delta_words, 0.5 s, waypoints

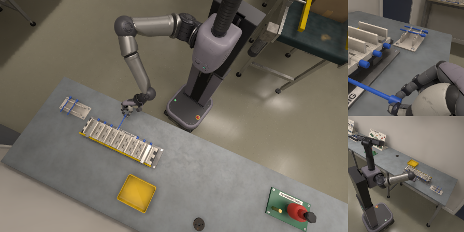R -223 852 251, -26 77 -59, -91 0 41, 2, tips 14 29 105, 14 48 106, 5 38 53, -8 36 47. Base. Camera 912, 5 96 28, 100 -5 0

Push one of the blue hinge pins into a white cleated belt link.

R left 17 up 1 near 37 tipaway 0 close 2t502511497i501489496m500500500r500500500 B500500500
